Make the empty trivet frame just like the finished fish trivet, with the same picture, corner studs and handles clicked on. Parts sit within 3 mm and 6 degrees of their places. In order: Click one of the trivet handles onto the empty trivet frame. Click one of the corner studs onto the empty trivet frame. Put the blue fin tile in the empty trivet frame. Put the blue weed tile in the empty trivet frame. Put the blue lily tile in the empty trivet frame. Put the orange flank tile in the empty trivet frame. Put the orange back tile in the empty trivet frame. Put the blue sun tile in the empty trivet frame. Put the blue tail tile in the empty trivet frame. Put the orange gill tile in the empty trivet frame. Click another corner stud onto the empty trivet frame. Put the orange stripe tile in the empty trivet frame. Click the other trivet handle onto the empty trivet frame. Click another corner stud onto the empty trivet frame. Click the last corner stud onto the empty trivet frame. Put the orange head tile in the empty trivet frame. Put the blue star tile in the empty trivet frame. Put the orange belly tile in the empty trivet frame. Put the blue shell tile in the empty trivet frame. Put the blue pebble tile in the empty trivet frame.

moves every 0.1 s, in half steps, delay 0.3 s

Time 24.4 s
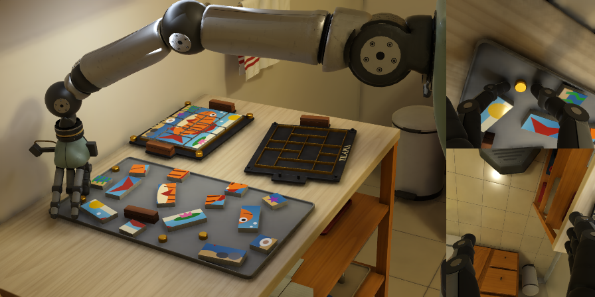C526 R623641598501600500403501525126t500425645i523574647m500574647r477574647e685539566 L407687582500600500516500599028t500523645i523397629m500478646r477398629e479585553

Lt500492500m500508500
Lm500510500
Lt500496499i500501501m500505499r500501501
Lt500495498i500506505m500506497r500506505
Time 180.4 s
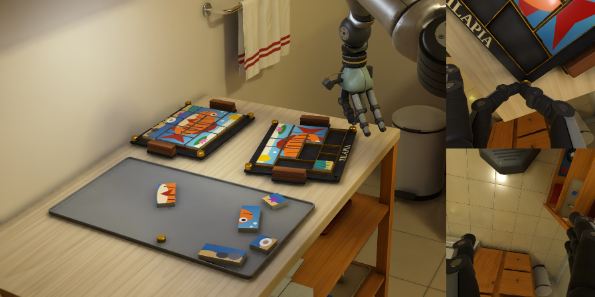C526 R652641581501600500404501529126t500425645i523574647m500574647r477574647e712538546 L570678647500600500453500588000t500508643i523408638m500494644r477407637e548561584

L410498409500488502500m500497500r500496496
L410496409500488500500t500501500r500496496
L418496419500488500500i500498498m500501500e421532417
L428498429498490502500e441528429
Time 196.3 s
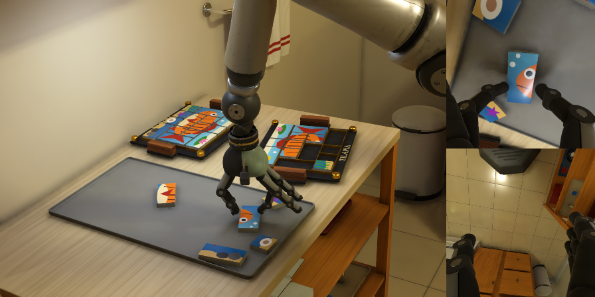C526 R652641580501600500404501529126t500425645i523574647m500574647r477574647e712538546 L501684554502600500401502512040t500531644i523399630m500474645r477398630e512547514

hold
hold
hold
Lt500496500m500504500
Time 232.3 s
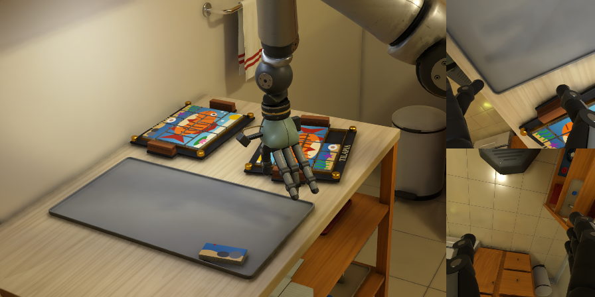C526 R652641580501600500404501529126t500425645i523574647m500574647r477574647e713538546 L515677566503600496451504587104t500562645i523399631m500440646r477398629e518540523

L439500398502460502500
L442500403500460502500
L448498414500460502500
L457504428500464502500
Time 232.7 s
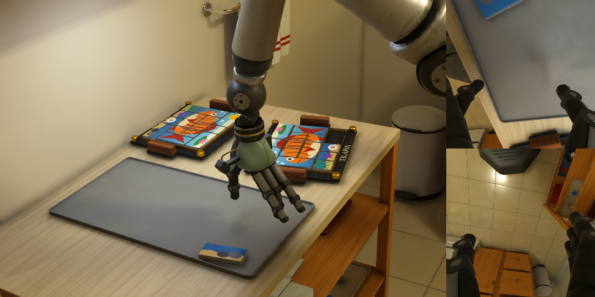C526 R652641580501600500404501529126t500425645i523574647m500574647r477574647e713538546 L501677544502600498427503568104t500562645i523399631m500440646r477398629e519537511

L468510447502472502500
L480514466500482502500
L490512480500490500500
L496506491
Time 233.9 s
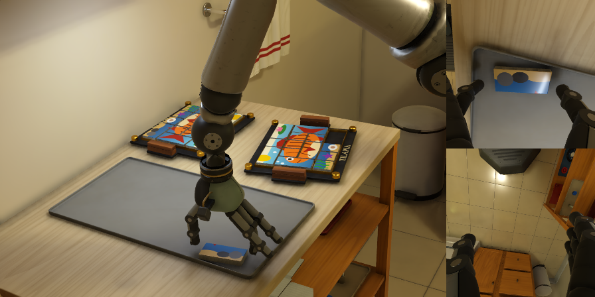C526 R652641580501600500404501529126t500425645i523574647m500574647r477574647e712538546 L487684523501600500407501537102t500560645i523400631m500441646r477398629e515543504

L502502498t500493501i500501501m500512501r500503503
Lt500490501i500505504m500515501r500506505
Lt500499499i500496496m500496499r500499499
Li500495496m500491499
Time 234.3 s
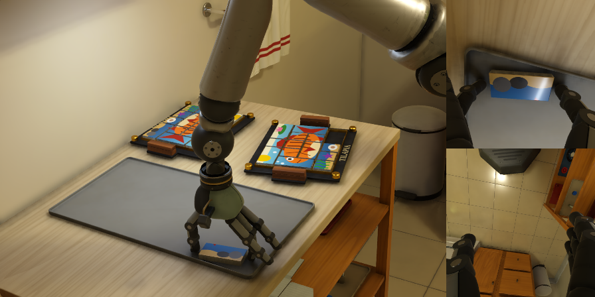C526 R652641580501600500404501529126t500425645i523574647m500574647r477574647e713538546 L487686523500600500407500536095t500559645i523401632m500446647r477398629e514545505

Lt500501499i500494495m500489498
L503500496t500498500m500500499
Lt500494500m500506500
Lt500492500m500506500
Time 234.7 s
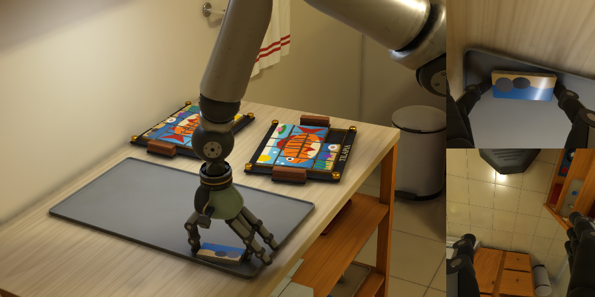C526 R652641580501600500404501529126t500425645i523574647m500574647r477574647e712538546 L487687523500600500407500536091t500557645i523400632m500448647r477399631e514545505

Lt500493500m500506500
Lt500495500m500505500
Lm500505500
Lt500499501
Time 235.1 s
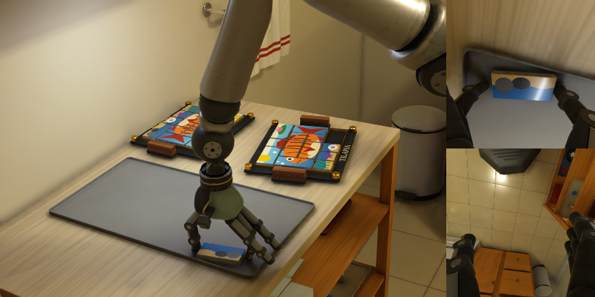C526 R652641580501600500404501529126t500425645i523574647m500574647r477574647e712538546 L487687523500600500407500536089t500556644i523397629m500449646r477398629e514545505

Lt500496501i500502501m500508500r500502502
Lt500492501i500505504m500513500r500506505
Lt500490501i500506505m500514500
Lt500488500i500506505m500515499r500506505
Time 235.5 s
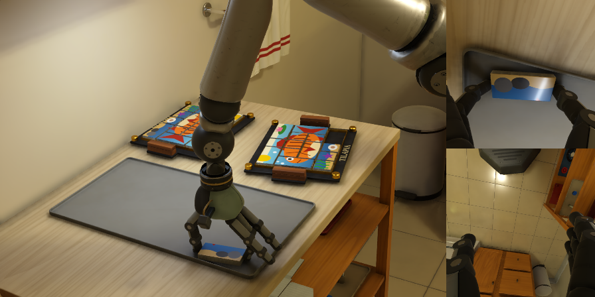C526 R652641580501600500404501529126t500425645i523574647m500574647r477574647e713538546 L487687523500600500407501537085t500554644i523397629m500452646r477398629e514545505

Lt500487500i500506505r500506505
Li500507505r500507505
Lt500489500i500507505r500507505
Li500507504m500515499
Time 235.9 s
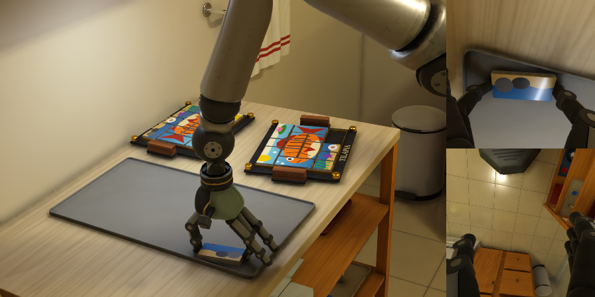C526 R652641580501600500404501529126t500425645i523574647m500574647r477574647e712538546 L487687522500600500407500537082t500553645i523405636m500454647r477405635e514545505

Li500506504r500505503
Li500505503
Li500505503
Li500502501r500503502e499500516
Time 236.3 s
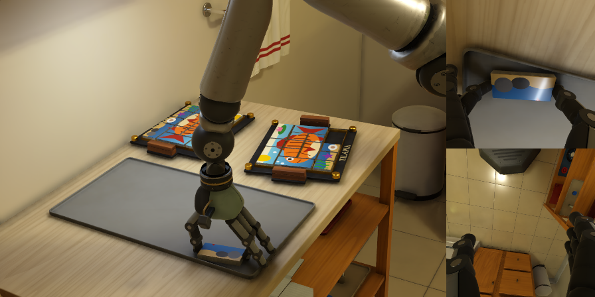C526 R652641580501600500404501529126t500425645i523574647m500574647r477574647e712538546 L487687522500600500407501536082t500553645i523413641m500454646r477412640e514545505

Le501496537
Li500501500e502494549
L500500498500498500500i500502501r500500499e502496551
Le502498551
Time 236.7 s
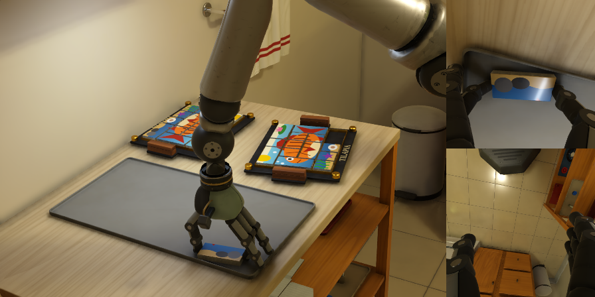C526 R652641580501600500404501529126t500425645i523574647m500574647r477574647e712539546 L487687522500600500407501537082t500553645i523417643m500454646r477415642e514544506

L500500498500500500500i500503501r500500499e502500551
Li500502501r500504502e502502549
L500494498i500502501r500506503e506498542
L501480496i500503501
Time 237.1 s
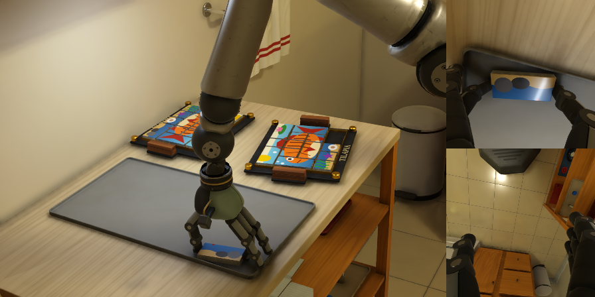C526 R652641580501600500404501529126t500425645i523574647m500574647r477574647e712539546 L487687523500600499407501536082t500553645i523418643m500454646r477416642e515543519

L504464501500498500500
L509454508500496500500
L518458522500490500500
L530478545500480500500
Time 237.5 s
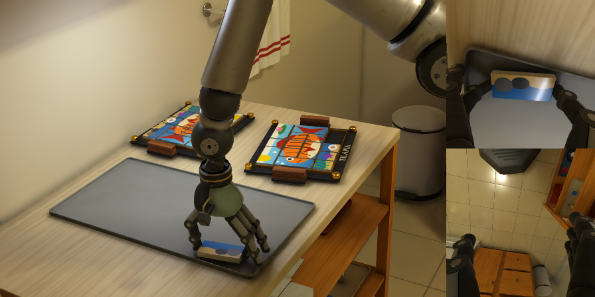C526 R651641581501600500404501529126t500425645i523574647m500574647r477574647e712539546 L487684523501600499407501536082t500553644i523421645m500454646r477421645e517542524

L541492569500472500500
L554498590500466500500
L562498600500462500500
L565496603500462502500
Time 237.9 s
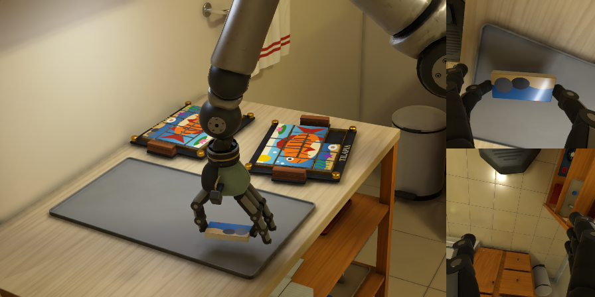C526 R652641580501600500404501529126t500425645i523574647m500574647r477574647e713538546 L492678530501600499403501525082t500553644i523422645m500454646r477422645e522535524

L565496603500462502500
L567496605500460500500
L565496607500460500500
L563498606500460500500e488530542
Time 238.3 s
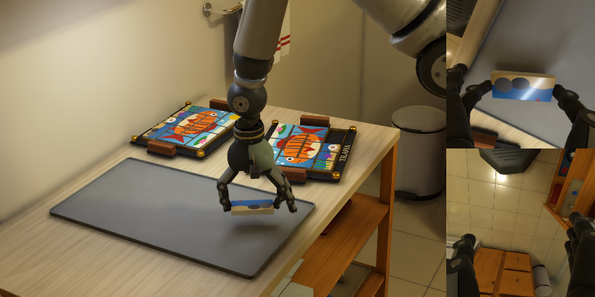C526 R652641580501600500404501529126t500425645i523574647m500574647r477574647e712539546 L505678553500600500400500498082t500553644i523422645m500454646r477422645e523534527

L565498605502460500500e488536549
L565496605502460500500e488544551
L565496605502460500500e489550555
L567496605502460500500e495554564
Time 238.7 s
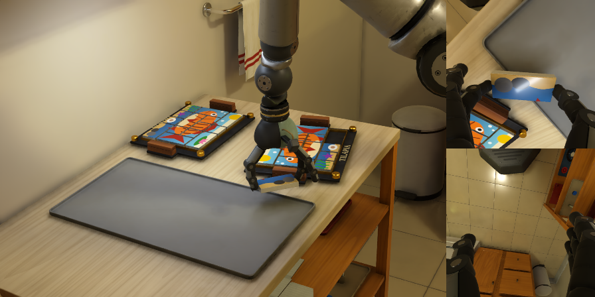C526 R652641580501600500404501529126t500425645i523574647m500574647r477574647e712538546 L521678580501600500407500464082t500553644i523422645m500454646r477422645e521541537

L565496605502460500500e504556572
L565494607502460500500e519548579
L565494607502462500500e538534585
L569494607502462498500e556522590
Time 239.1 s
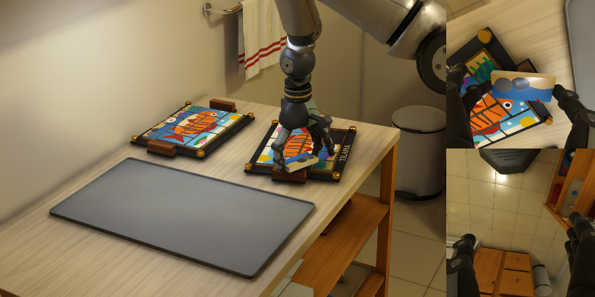C526 R652641580501600500404501529126t500425645i523574647m500574647r477574647e713538546 L536678603500600500422500437082t500553644i523422645m500454646r477422645e520552551

L569494603502460498500
L563496594502460500500
L552500578502464500500
L539508559502470498500
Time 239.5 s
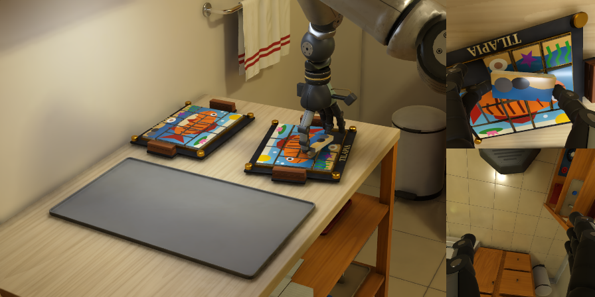C526 R652641581501600500404501529126t500425645i523574647m500574647r477574647e712538546 L550678626500600500445500417082t500553644i523422645m500454646r477422645e531557569

L528512542502478498500
L518512524502486500500
L510508512
L506502501502498500500
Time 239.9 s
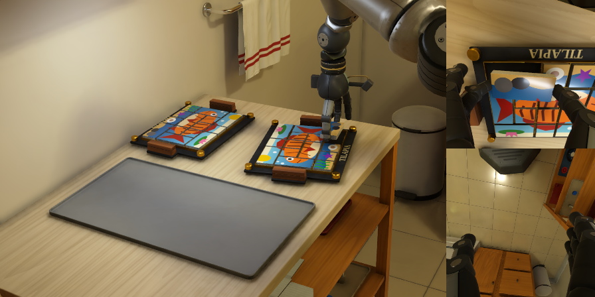C526 R652641580501600500404501529126t500425645i523574647m500574647r477574647e712538546 L559681641500600500465500406082t500553644i523422645m500454646r477422645e542561580

L502498498
hold
hold
hold
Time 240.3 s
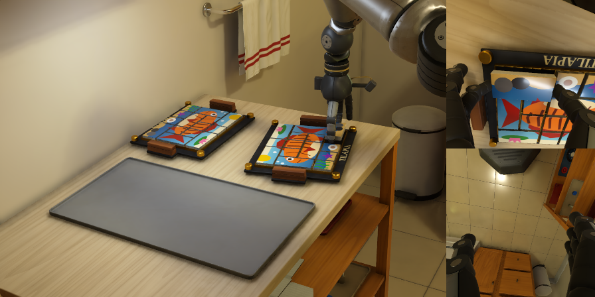C526 R652641580501600500404501529126t500425645i523574647m500574647r477574647e712538546 L560682642500600501468501405082t500553644i523422645m500454646r477422645e543563582

L501498496
L501498494500500498500
L501500494
L501500494
hold
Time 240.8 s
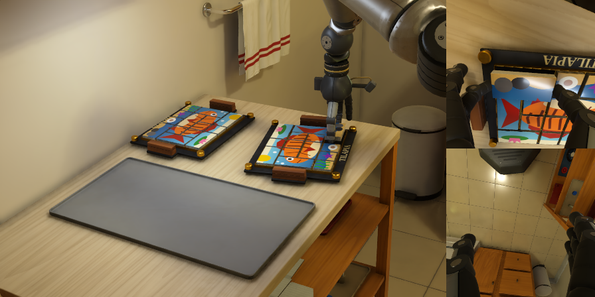C526 R652641580501600500404501529126t500425645i523574647m500574647r477574647e712538546 L560682642500600501468501405082t500553644i523422645m500454646r477422645e543563582

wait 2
Lt500495501m500508500
L501498496t500501500m500500501
Lm500499500
L500496498
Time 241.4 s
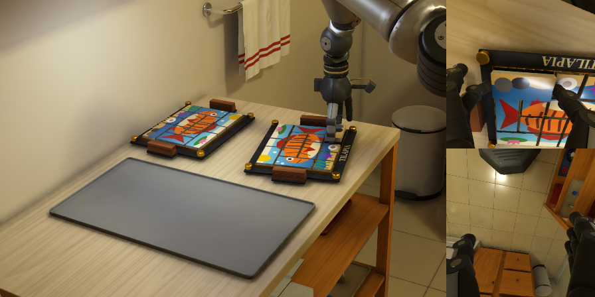C526 R652641580501600500404501529126t500425645i523574647m500574647r477574647e712538546 L560683642501600501468501405082t500554645i523422645m500454646r477422645e542563581

L500482498t500501500m500500499
L503466494500502500500m500499500
L508458481500508500500t500503500i500494497m500496500r500494497
L515454464500516502500t500504500i500485492m500493500r500486492
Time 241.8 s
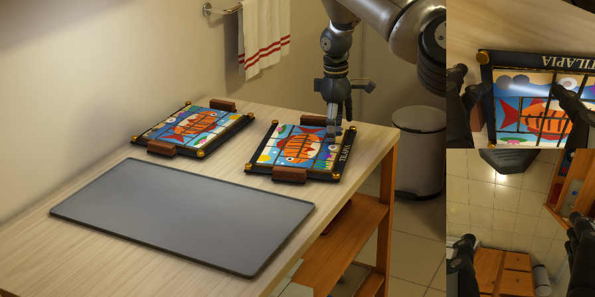C526 R652641580501600500404501529126t500425645i523574647m500574647r477574647e712538546 L560682642501600501468501405085t500554644i523422645m500452647r477422645e542563581

L530452432500534502500t500504500i500483490m500493500r500481489
L541450406498550502500i500485490r500484490
L539442406498554502500i500490492r500489492
L532438423500548502500t500500501i500493494r500494495
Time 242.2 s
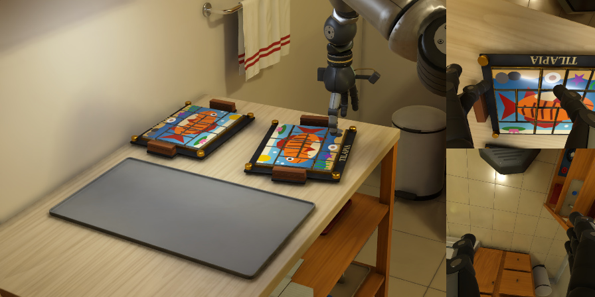C526 R652641581501600500404501529126t500425645i523574647m500574647r477574647e712538546 L563672634501600501455501411094t500558645i523409638m500446647r477410639e539555575

L523446447498534502500t500499500
L514458470498520500500t500498500r500498498
L505478487
Li500499499r500499499
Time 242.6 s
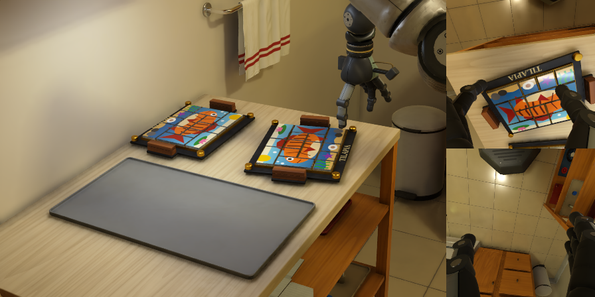C526 R652641580501600500404501529126t500425645i523574647m500574647r477574647e712538546 L571660618500600501427500431098t500560645i523399630m500444647r477399631e534546565

Lr500497497
hold
Lr500497497
Lr500497497
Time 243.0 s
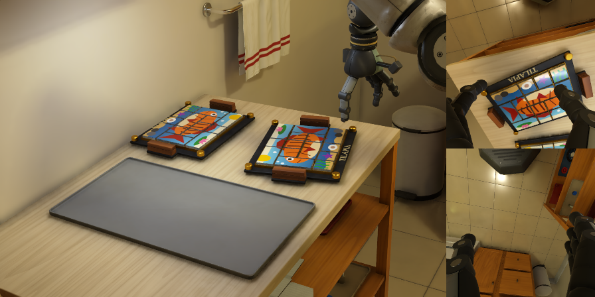C526 R652641581501600500404501529126t500425645i523574647m500574647r477574647e712538546 L571658616500600500425500434096t500558645i523398629m500444647r477400631e534544563

hold
hold
hold
hold
hold
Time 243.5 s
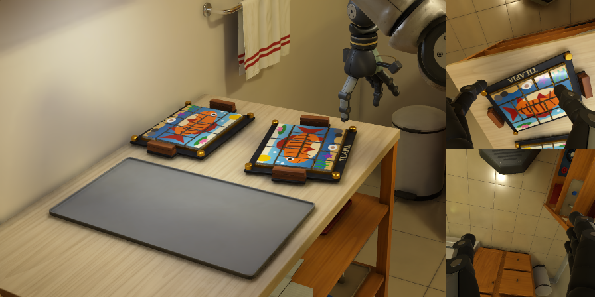C526 R652641580501600500404501529126t500425645i523574647m500574647r477574647e712538546 L571658616500600500425500434096t500558645i523398629m500444647r477400631e534544563

hold
hold
hold
hold
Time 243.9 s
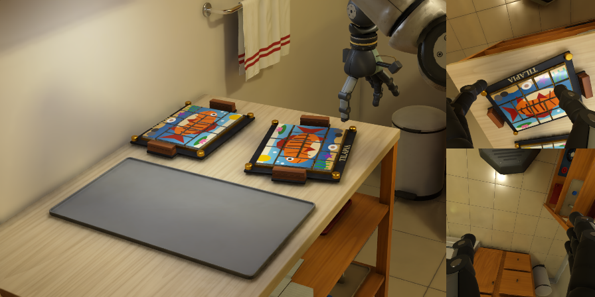C526 R652641580501600500404501529126t500425645i523574647m500574647r477574647e712538546 L571658616500600500425500434096t500558645i523398629m500444647r477400631e534544563

hold
hold
hold
hold
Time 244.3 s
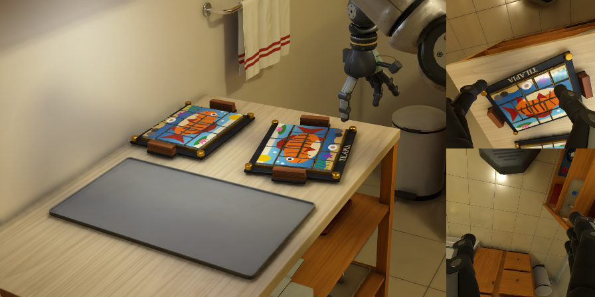C526 R652641580501600500404501529126t500425645i523574647m500574647r477574647e712538546 L571658616500600500425500434096t500558645i523398629m500444647r477400631e534544563

done
